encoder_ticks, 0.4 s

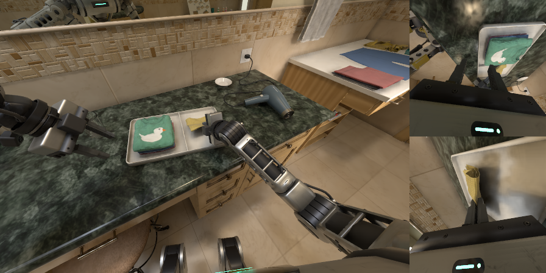R joints 22 16 -37 102 5 -57 -61, 553 -57 51, 79 28 -55, -54 -11 -84, 3. L joints 35 68 -25 126 -90 84 132, 382 231 167, 21 -41 -89, 97 -3 25, 49. Torso joints 346. Base. Head -6 48. Camera 118 -8 463, 67 -7 -74, -10 -99 0
2302,2228,1630,3214,2110,1399,1354,3,2441,2822,1768,3480,1019,2999,3547,49,346,0,0,2048,1980,2593

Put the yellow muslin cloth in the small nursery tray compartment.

2295,2234,1626,3219,2128,1371,1353,0,2441,2822,1768,3480,1019,2999,3547,49,346,0,0,2048,1980,2593
